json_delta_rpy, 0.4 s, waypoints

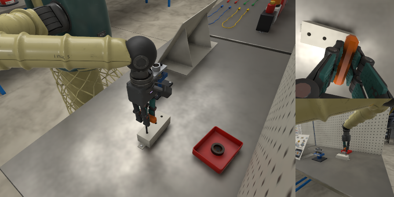R 738 -343 986, 0 0 -100, -4 -100 0, 16. Base. Camera 1014 -677 1458, -46 58 -67, 82 57 -6

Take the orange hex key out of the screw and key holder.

{"arm": {"position": {"x": -24.2, "y": 41.5, "z": 57.3}, "rotation": {"roll": 0.1, "pitch": -0.1, "yaw": 6.2}, "grip": 0.00}}
